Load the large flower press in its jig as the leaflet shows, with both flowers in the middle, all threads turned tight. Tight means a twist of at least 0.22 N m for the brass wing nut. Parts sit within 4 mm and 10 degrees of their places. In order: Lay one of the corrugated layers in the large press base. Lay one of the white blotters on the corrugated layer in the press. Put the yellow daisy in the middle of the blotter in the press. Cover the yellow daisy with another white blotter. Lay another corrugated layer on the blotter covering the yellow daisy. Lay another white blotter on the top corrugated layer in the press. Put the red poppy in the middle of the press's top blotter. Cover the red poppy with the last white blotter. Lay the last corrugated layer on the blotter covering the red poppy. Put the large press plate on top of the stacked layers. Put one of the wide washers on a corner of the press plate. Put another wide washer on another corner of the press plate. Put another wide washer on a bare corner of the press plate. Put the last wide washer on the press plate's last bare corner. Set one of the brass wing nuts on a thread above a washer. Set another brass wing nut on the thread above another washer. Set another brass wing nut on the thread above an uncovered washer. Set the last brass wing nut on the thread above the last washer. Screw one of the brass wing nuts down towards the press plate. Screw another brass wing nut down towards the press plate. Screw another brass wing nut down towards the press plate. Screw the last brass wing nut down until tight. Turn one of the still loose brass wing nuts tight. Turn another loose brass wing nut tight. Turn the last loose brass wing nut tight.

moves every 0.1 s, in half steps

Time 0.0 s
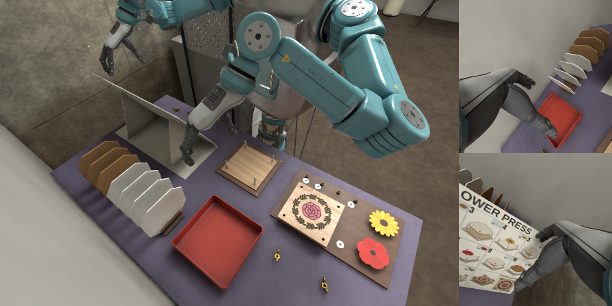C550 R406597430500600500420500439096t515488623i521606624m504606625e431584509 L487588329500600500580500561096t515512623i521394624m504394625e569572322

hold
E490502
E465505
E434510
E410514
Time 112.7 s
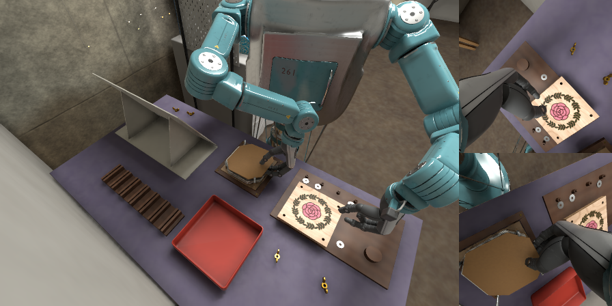C550 R526652361425566507559572463018t515530624i521562625m504564626e483573373 L573640310442568544445427541010t516472624i516437625m506456574e637600352

R504502494 Li499497500m500500501
R513502489
R520496485
R522486482i500504501
R515462487i500501501
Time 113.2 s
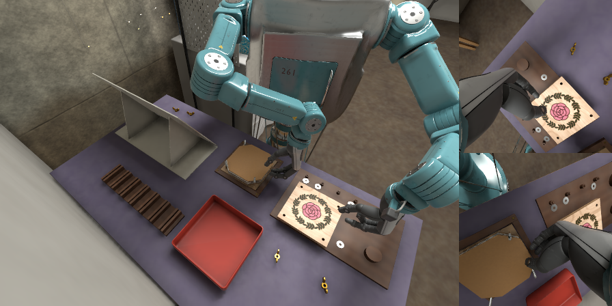C550 R530650358425565507559572463020t515530624i521566626m504564625e486573372 L573640310442568544445427541012t515473625i515434625m506456575e637600352

R502428493497502499500i500498500
R477412501496506493500e455440511
R445414512494510487500
R423420521492512484500
R413424524492514482500
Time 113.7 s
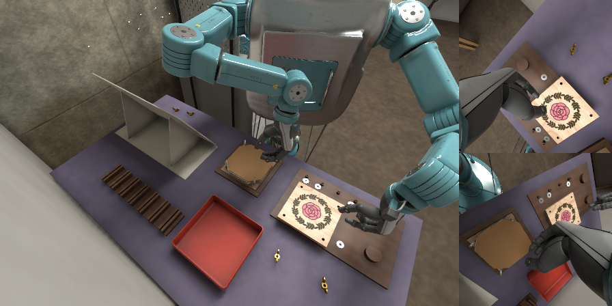C550 R518628360433573508563563455019t515530624i521564626m504564625e470560377 L573640310441568544445427541012t515473625i515434625m506456575e637600352

R413426522492516482500
R413426522492516482500
R413426522492514482500
R411430523492514482500
R409434524492514482500e416488622
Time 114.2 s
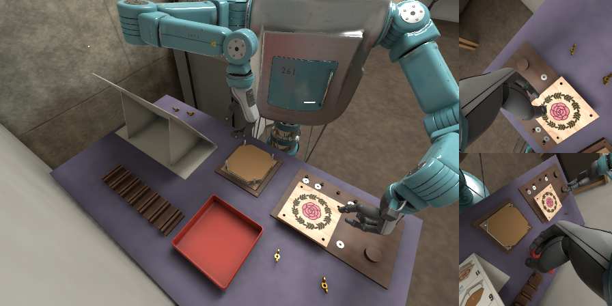C550 R495609367449585509566546441019t515530624i521564626m504564625e441553403 L573640310441568544445427541012t515473625i515434625m506456575e637600352

R405436525494514481500
R402440524493514479500
R401446524493512479500
R397450525494512481500
R395456526494512481500
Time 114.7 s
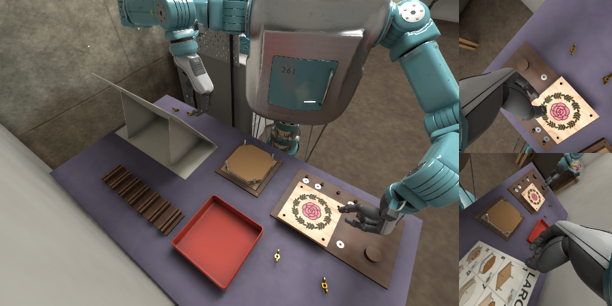C550 R469595373467594508566529431019t515530624i521564626m504564625e427556438 L573640310441568544445427541012t515473625i515434625m506456575e637599352

R393460527493510479500
R390464525493510479500
R390470525494508481500
R390476525494508481500
R390480525496508480500
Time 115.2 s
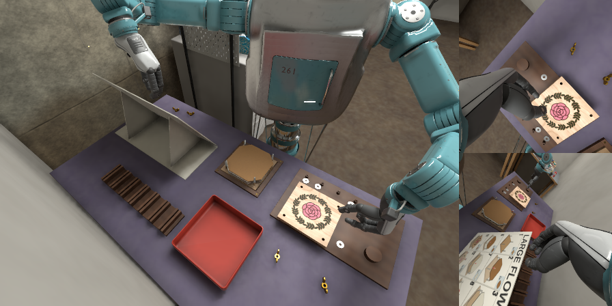C550 R444587380486599503565512425019t515530624i521564626m504564625e427563459 L573640310441568544445427541012t515473625i515434625m506456575e637599352

R391482527496506480500e504512520
R406484522494506483500e502508508
R428488517496504489500e500502500
R455492511498502494500e499498496
R480496504e499498496
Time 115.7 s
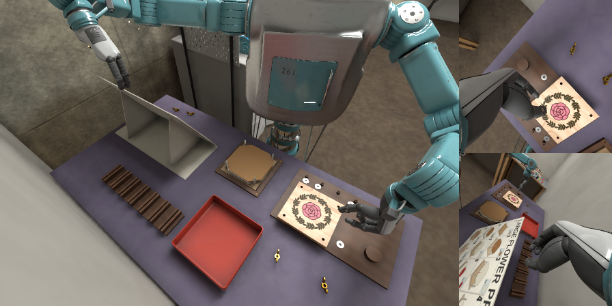C550 R422583385500600500562500422019t515530624i521564626m504564625e427564462 L573640310441568544445427541012t515473625i515434625m506456575e637600352

Re500500500
hold
hold
hold
L499520498
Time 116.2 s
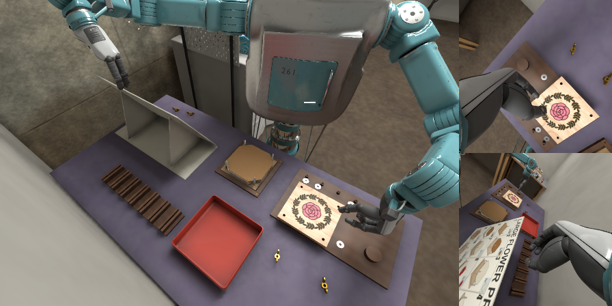C550 R421583385500600500562500422019t515530624i521564626m504564625e427564462 L573640310441568544445427541012t515473625i515434625m506456575e637600352

L499542498
L497560499
L497564497501500502500
L499558498
L499544498
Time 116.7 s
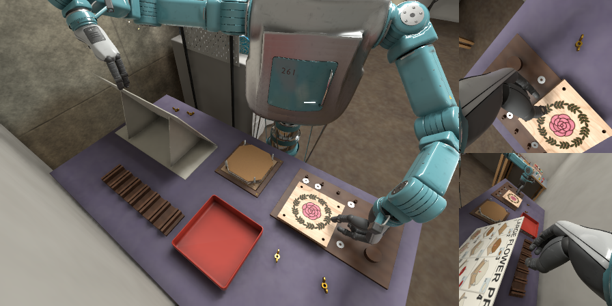C550 R422583385500600500562500422019t515530624i521564626m504564625e427564461 L572656310441568544446426540012t515473625i515434625m506456575e635605354

L500526500
L498508501
L495500504503500503500
L488500508507500508500
L485500511509500514500
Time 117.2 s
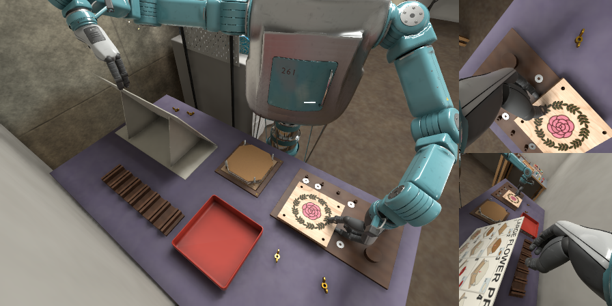C550 R422583385500600500562500422019t515530624i521564626m504564625e427564461 L570658311438564546449423538012t515473625i515434625m506456575e634607355

L483500512509500514500
L483500514508500510500
L483500514504500507500
L488500508
hold
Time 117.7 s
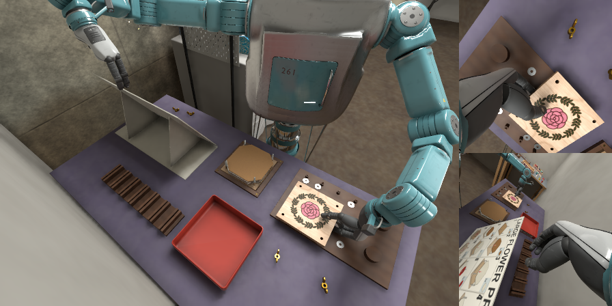C550 R422583385500600500562500422019t515530624i521564626m504564625e427564461 L566657314434557549455418534013t515473625i515434625m506456575e634609356

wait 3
Lt500494500
hold
Lt500494500
Lt500495500
Lt500495500
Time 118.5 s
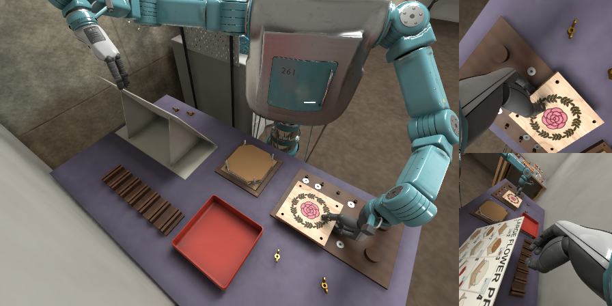C550 R422583385500600500562500422019t515530624i521564626m504564625e427564461 L566657314434557549455418535006t515466625i515434625m506456575e634608356

Lt500497500
Lt500495498i501506499m500500499
Lt501489496i502513497m500500497
Lt502484494i503517495
Lm500500497
Lt502483494m500500497
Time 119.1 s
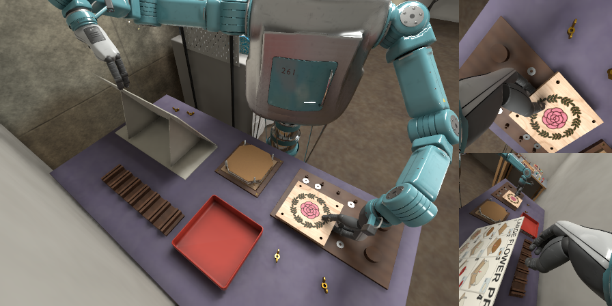C550 R422583385500600500562500422019t515530624i521564626m504564625e427564461 L566657314434557549455418534002t516464624i516438625m506456571e634608356

Li501513496m500500497
Lm500500497
hold
Lm500500497
L500498500503500501500
L500496500506500506500m500500497
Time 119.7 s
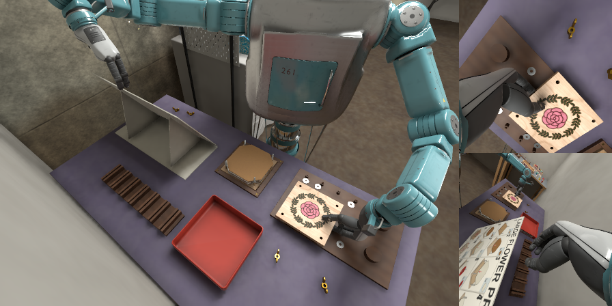C550 R422583385500600500562500422019t515530624i521564626m504564625e427564461 L566657314434556549455417534002t515464624i516438624m507456567e634608356

L502492499509500514500
L502490499512500517500m500499498
L500488500514500518500
L497486499515500520500i502514496m500499498
L498482501516500522500
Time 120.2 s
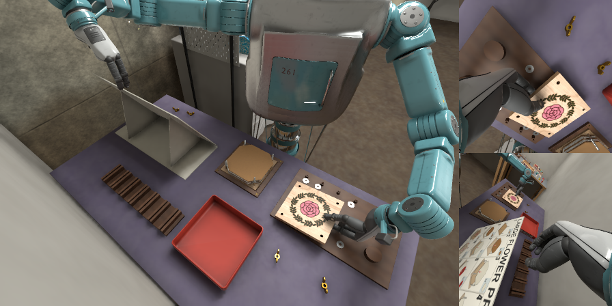C550 R422583385500600500562500422019t515530624i521564626m504564625e427564461 L566654314427540555468409524000t516460623i515438625m507455564e633609356

L499480503518500523500
L497478503518500523500
L492476502519500525500
L486470509519500525500
L475460519519500525500
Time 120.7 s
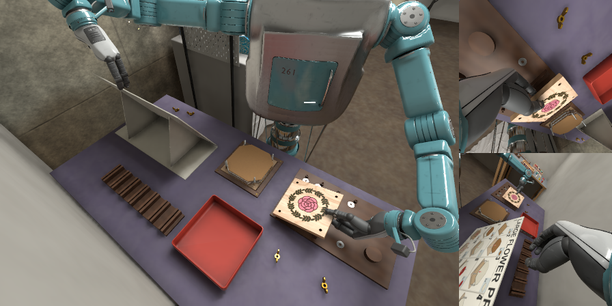C550 R422583385500600500562500422019t515530624i521564626m504564625e427564461 L565647315421514559489401508000t516461623i515439625m507455562e630609355

L472460524516500522500
L473466521513500519500
L483478514510500511500
L493490504
L498498501501500502500
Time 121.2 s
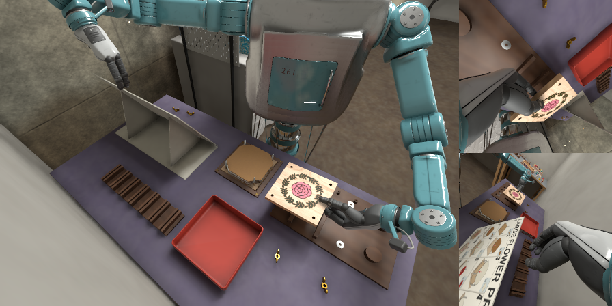C550 R421583385500600500562500422019t515530624i521564626m504564625e427564461 L559638320420494560505400496000t516461623i515439625m507455562e629611357

L500500500501500502500
hold
hold
hold
L485500518
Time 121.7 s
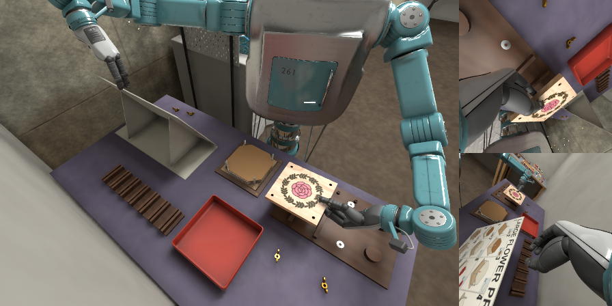C550 R422583385500600500562500422019t515530624i521564626m504564625e427564461 L559638320420493560505400496000t516461623i515439625m507455562e629611357

L468498538499500498500e514518517
L457498554
L452498560497500499500
L449500563
L447500564499500498500
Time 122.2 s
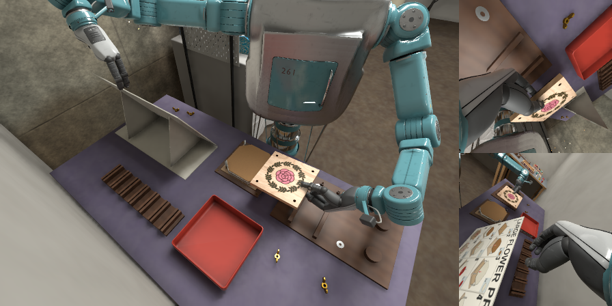C550 R422583385500600500562500422019t515530624i521564626m504564625e427564461 L548638333420496560504400498000t516461623i515439625m507455562e631618363

L447500564499500498500
L447498564497500499500
L449498563
L449498563499500498500
L447500564499500498500
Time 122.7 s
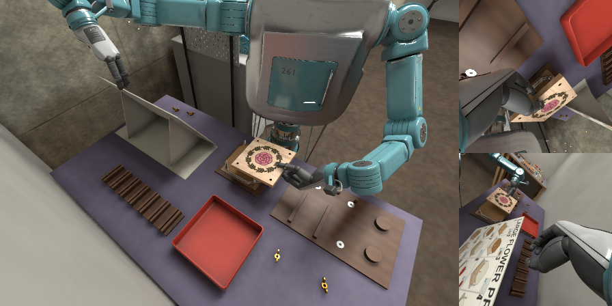C550 R422583385500600500562500422019t515530624i521564626m504564625e427564461 L533638351420498560501400499000t516461623i515439625m507455562e628624368

L450502559497500499500
L464514545
L478526528t500487495i502514495
L489520512
hold
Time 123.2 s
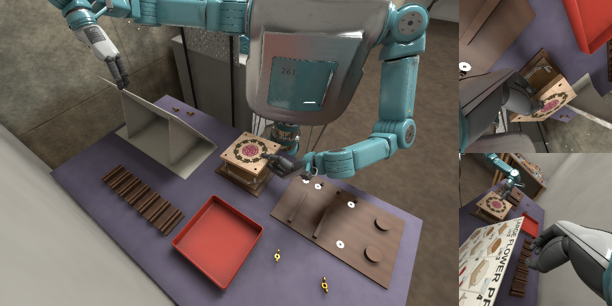C550 R422583385500600500562500422019t515530624i521564626m504564625e427564461 L525642361420500560501400501000t516461624i516439624m507455562e624627372

hold
hold
hold
L499508498504500499500
L497516499508502498500
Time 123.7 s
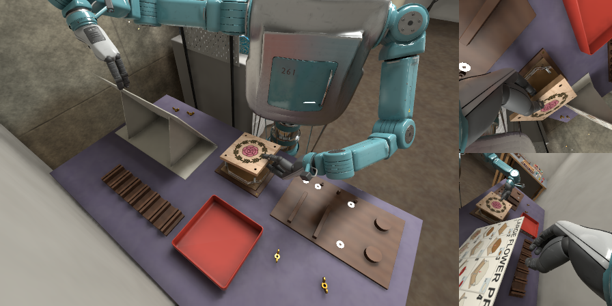C550 R422583385500600500562500422019t515530624i521564626m504564625e427564461 L525643361420500560500400500000t515461624i516439624m507455562e624627372

hold
L498504501
L500506500
L502514499
L502516499
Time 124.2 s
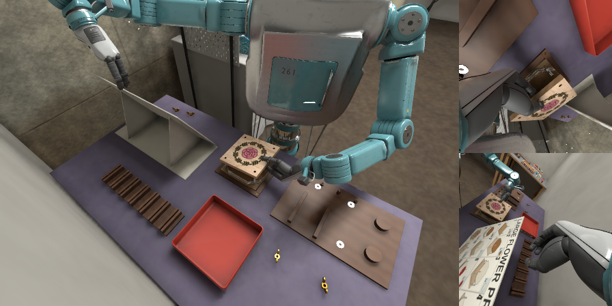C550 R422583385500600500562500422019t515530624i521564626m504564625e427564461 L525645361420499560500400497000t515461624i516439624m507455562e623628373

L500516500
hold
hold
hold
hold
hold
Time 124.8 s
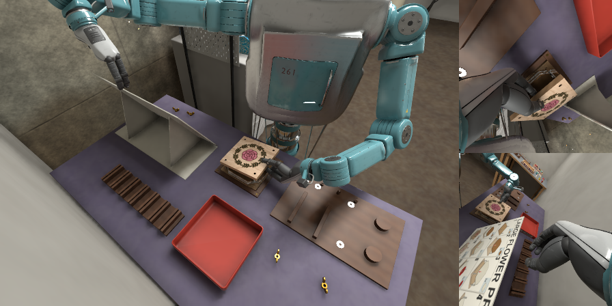C550 R422583385500600500562500422019t515530624i521564626m504564625e427564461 L524648361420499560499400497000t515461624i516439624m507455562e623628373

L500504500
L500508500
L500506500497500497500
L500502500492500490500
L500500500489500485500
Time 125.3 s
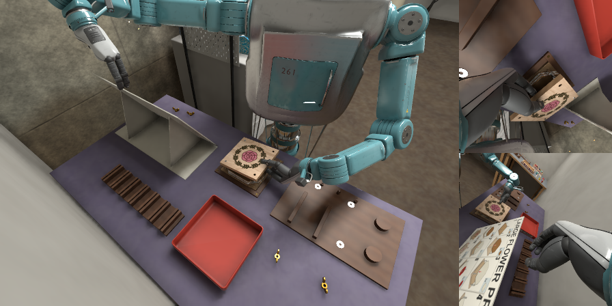C550 R422583385500600500562500422019t515530624i521564626m504564625e427564461 L524649361420505560494400501000t515461624i516439624m507455562e623628373

L500502500488500483500
L500502500488500483500
L498502501486500483500
L500502500489500487500
L500502500492500490500
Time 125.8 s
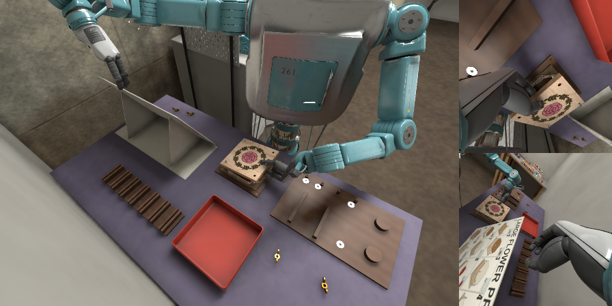C550 R422583385500600500562500422019t515530624i521564626m504564625e427564461 L524650361422523559481403512000t515460623i516439624m507455562e621625369

hold
Lt502487495
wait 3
L500502500t501494498i501507498
Lt499500500i500501500
Lt500501500i500499500
Lt500501500i500498500
Lt500501500i500497500
Lt500502500i500496500
Lt500509500i499491501m500501504
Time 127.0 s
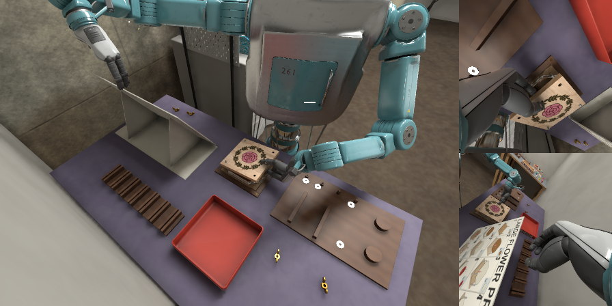C550 R422583385500600500562500422019t515530624i521564626m504564625e427564461 L524650361423524559479403513002t515464624i516439624m507455562e621625369

Lt500511500i499489501
Lt500508500i499487501m500501508
Li499486501m500500505
Li499485501m500500503
Li499484501m500500502
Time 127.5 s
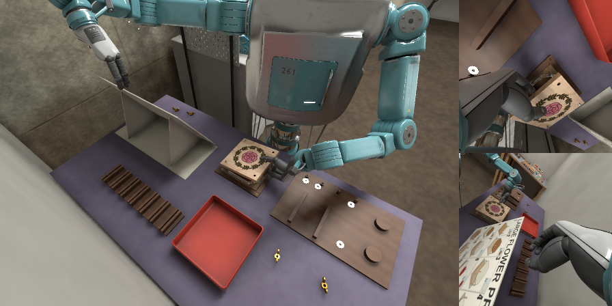C550 R422583385500600500562500422019t515530624i521564626m504564625e427564461 L524649361423524558479403513013t515474624i516435624m507456570e621624368

L505508496499500496500i499484501
L512508492494502489500i499483501m500500502
L518506486491502484500i499483501m500500502
L522506482488500483500i499483501m499500502
L522498484486500482500i499485501m499500502
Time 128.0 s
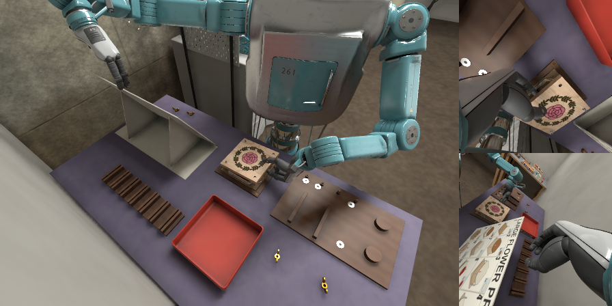C550 R422583385500600500562500422019t515530624i521564626m504564625e427564461 L526649359425533558472406518016t515474624i516430625m507457573e621622366

L525488481485500480500
L520464485489500485500i499495501m500500501
L515432489i500510500
L510422492i500515500
L506434494
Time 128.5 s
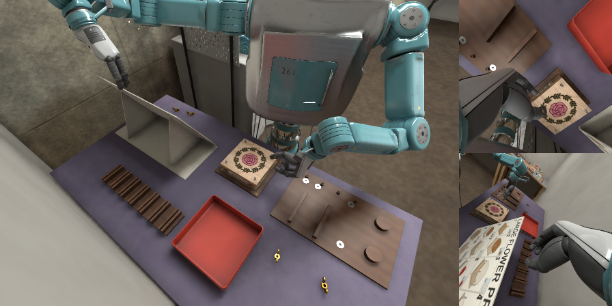C550 R422583385500600500562500422019t515530624i521564626m504564625e427564461 L532640355430547553461412527019t515474624i515423626m506457574e621616360

L503458497i500507499
L502482499
L500496500
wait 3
Lt500501501i500498501
Lt500509502i499489502
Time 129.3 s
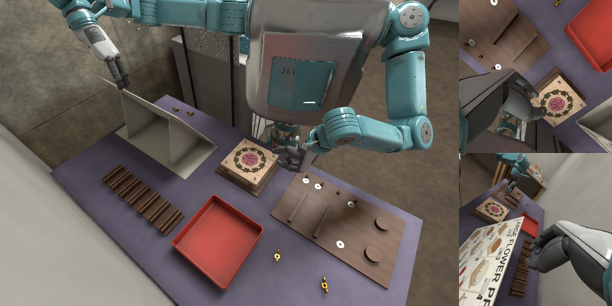C550 R422583385500600500562500422019t515530624i521564626m504564625e427564461 L532633354430547554461412527015t515474624i515432625m506457574e620614358

Lt500522502i500478502
Lt500530499i500469498
Lt501529497i501475497
Li501484497
hold
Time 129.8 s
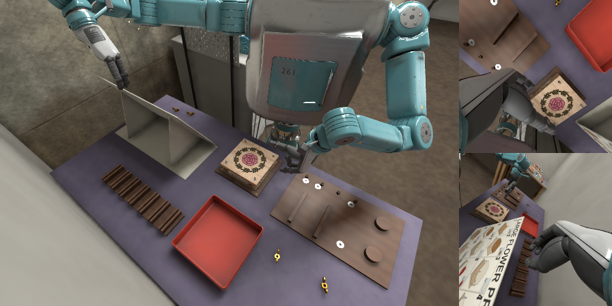C550 R422583385500600500562500422019t515530624i521564626m504564625e427564461 L532633354430547554461412527069t515510624i515396624m506457574e620614358

hold
hold
L511498494492510502500t500495501i500506501e515490493
L521494487485520507500t500489501i500512501
L530494484482526508500t500487501i500512500
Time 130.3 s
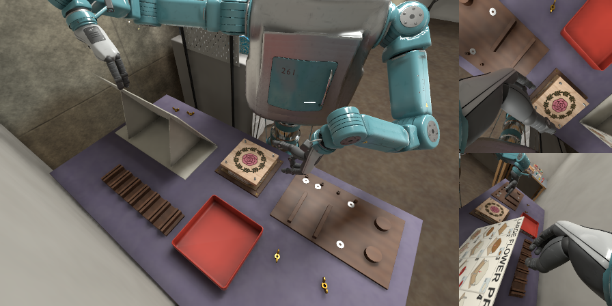C550 R422583385500600500562500422019t515530624i521564626m504564625e427564461 L536632353434549557467413536058t516504624i516406627m506457574e623612357

L536496482478528509500t500488499
L541500478475528506500t499489493i499508490
L546504479473526501500t500487485i500512482
L551510477472522492500t501490484i501510484
L556514477470518485500t501491489i502509492
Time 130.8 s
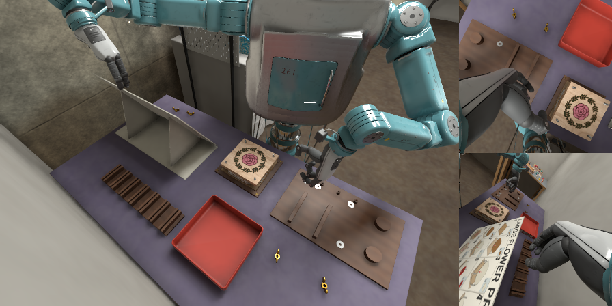C550 R422583385500600500562500422019t515530624i521564626m504564625e427564461 L547633348446561558478423560031t516486611i516422610m506457574e633609356

L558518477469516483500t501489495i501509498
L560522476470514480500t499498499i500501499
L560524476470512480500t500499499i500502499
L558522479468510481500t500499499i500502500
L558522479468512481500t501497499
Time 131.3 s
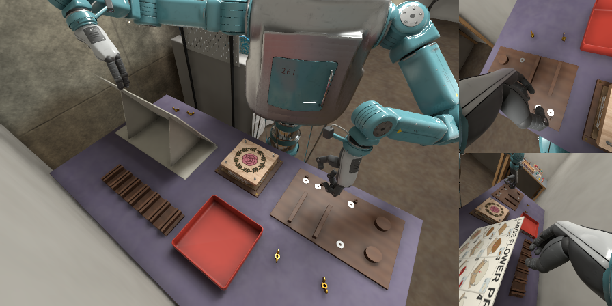C550 R422583385500600500562500422019t515530624i521564626m504564625e427564461 L563640341465583543476448582022t516479606i517429607m506457574e643605357

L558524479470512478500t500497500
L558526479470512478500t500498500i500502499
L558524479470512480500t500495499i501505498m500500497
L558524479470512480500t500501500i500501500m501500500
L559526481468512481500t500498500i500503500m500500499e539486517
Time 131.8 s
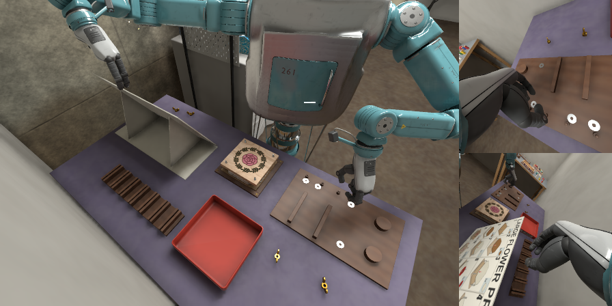C550 R422583385500600500562500422019t515530624i521564626m504564625e427564461 L580647334486597520480478595015t517475606i517433606m506457573e654602361

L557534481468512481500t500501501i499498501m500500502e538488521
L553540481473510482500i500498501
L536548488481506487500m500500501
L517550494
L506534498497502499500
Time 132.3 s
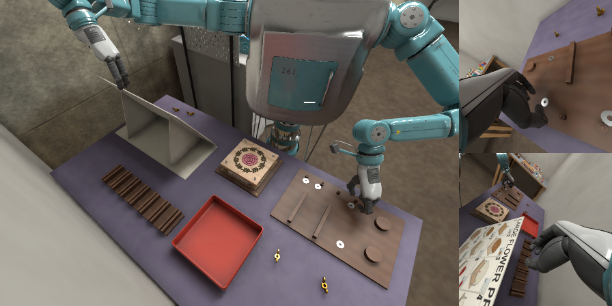C550 R422583385500600500562500422019t515530624i521564626m504564625e427564462 L592659330500600500486500599016t517475607i517431608m506457574e661603366

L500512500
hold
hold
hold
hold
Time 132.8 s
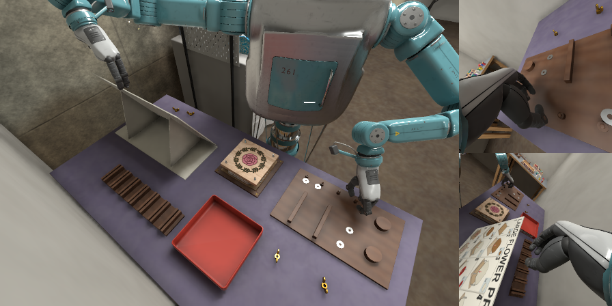C550 R422583385500600500562500422019t515530624i521564626m504564625e427564462 L592659330500600500486500599016t517475607i517431608m506457574e661603366

hold
L500476500
L498454494500502500500
L491452478500512500500
L484468459500526500500
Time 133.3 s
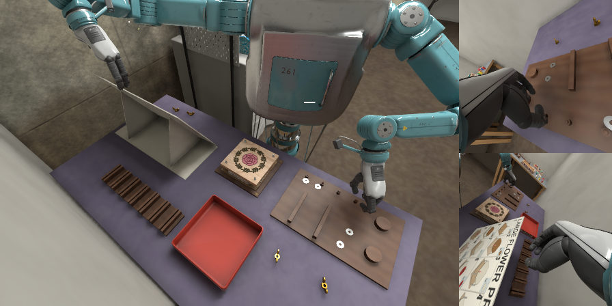C550 R422583385500600500562500422019t515530624i521564626m504564625e427564462 L591652328500600500490500599016t517475607i517431608m506457574e661600365

L481498447500532500500
L481524449500532500500
L486542469500522500500e494502496
L493546485
L499530496
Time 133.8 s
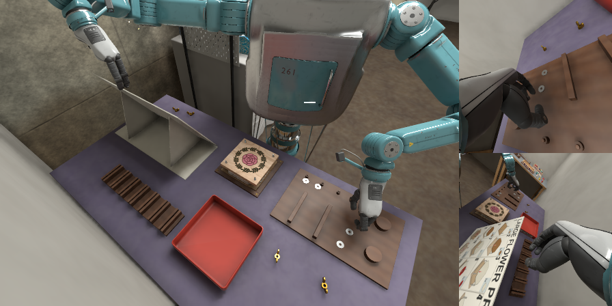C550 R421583385500600500562500422019t515530624i521564626m504564625e427564461 L587659318500600500511500599016t517475607i517431608m506457574e660599363

hold
hold
L500500500
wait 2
L500476500
L499454496500504500500
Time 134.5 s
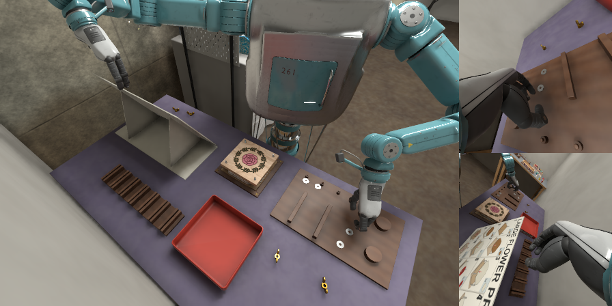C550 R422583385500600500562500422019t515530624i521564626m504564625e427564461 L587659318500600500511500599016t517475607i517431608m506457574e660599363

L492452484500514500500
L485468467500524500500
L484496457500532500500
L484524457500532500500
L489542472500522500500
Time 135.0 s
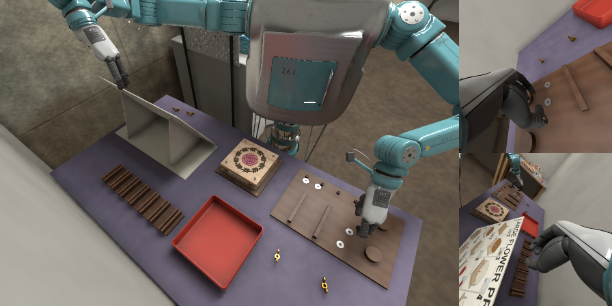C550 R422583385500600500562500422019t515530624i521564626m504564625e427564461 L584653309500600500533500595016t517475607i517431608m506457574e659596361

L494546487500510500500
L499532496
hold
hold
hold
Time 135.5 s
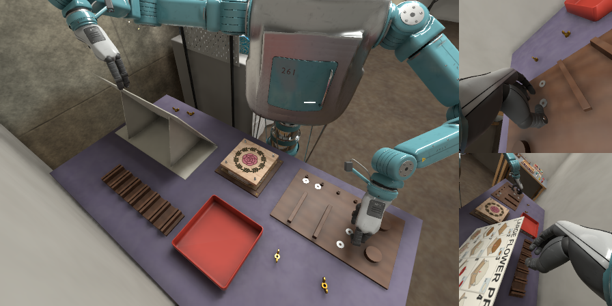C550 R422583385500600500562500422019t515530624i521564626m504564625e427564461 L583659308500600500537500593016t517475607i517431608m506457574e658598361

hold
L498516501
L498530501e496506499
L499530503
L500520500
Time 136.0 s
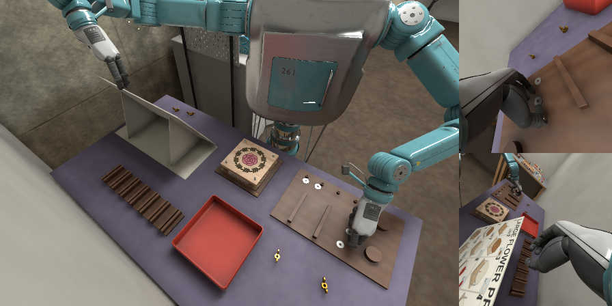C550 R421583385500600500562500422019t515530624i521564626m504564625e427564461 L583665308500600500537500593016t517475607i517431608m506457574e657599361

L500512500
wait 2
Li499499500
hold
L501504502500500500500
hold
L502502499t501500500
Lt501497500i500502501
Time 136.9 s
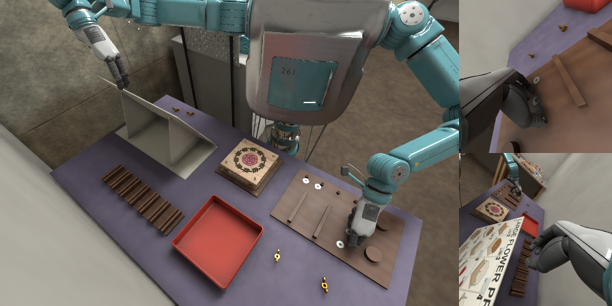C550 R422583385500600500562500422019t515530624i521564626m504564625e427564461 L583665308500600500537500593016t517475606i517431607m506457574e657600361

Lt501495500i500504501
hold
Li500505500
Li501505500
Lt500499500i501505500
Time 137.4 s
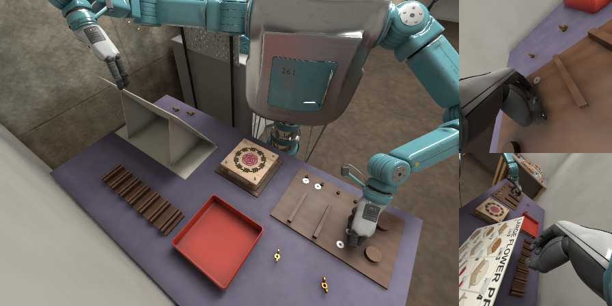C550 R422583385500600500562500422019t515530624i521564626m504564625e427564461 L583665308500600500537500593009t518470606i518436607m506457574e657600361

Lt500498500i500504500
Lt500497500i500504500
Lt500499500i500500501
Lt500499499i500502499m500500499
Lt500498498i500503498m500500497
hold
Lt501497499i501504499m500500497
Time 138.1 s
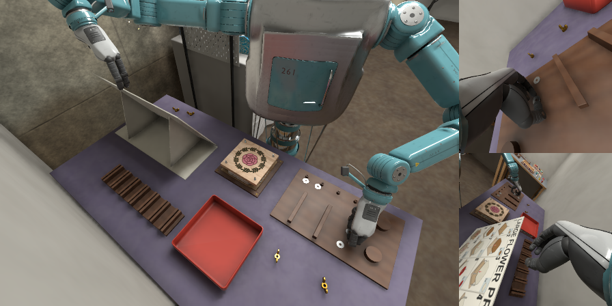C550 R421583385500600500562500422019t515530624i521564626m504564625e427564461 L583665308500600500537500593006t518469606i518439607m506457572e657600361

Lt500497499m500500497
Lm500500497
L500502500m500500497
L500492500
L500478500m500500497
